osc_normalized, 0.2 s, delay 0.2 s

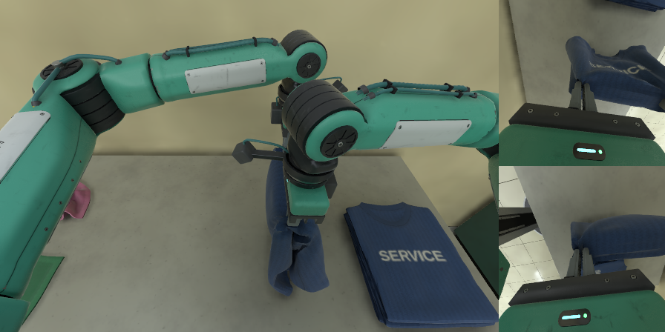R 351 -81 1149, 0 1 -100, 100 -2 0, 5. L 541 -92 1149, -1 0 -100, -100 2 1, 4. Base. Head 0 46. Camera 137 -1 1504, 69 0 -72, 0 -100 0

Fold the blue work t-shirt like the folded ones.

[0.001, 0.001, 0.118, 0.000, 0.000, 0.000, 0.95, 0.001, 0.000, 0.120, 0.000, 0.000, 0.000, 0.97, 0.000, 0.000, 0.000, 0.000, 0.000]
